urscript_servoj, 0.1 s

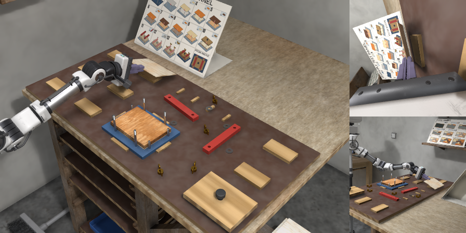R joints -32 52 58 77 -38 -36 85, 1022 -91 948, 86 -38 -35, -32 14 -94, 0. Torso joints 684. Base. Camera -219 -718 1837, 72 28 -63, 36 -93 0
servoj([-0.5654, 0.9016, 1.0186, 1.3468, -0.6715, -0.6244, 1.4755])
rq_move(254)
set_torso([0.684])
set_base([0.000, 0.000, 0.0000])

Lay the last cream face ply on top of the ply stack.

servoj([-0.5638, 0.9334, 1.0023, 1.3741, -0.6781, -0.6729, 1.4557])
set_base([0.000, 0.000, -0.0001])
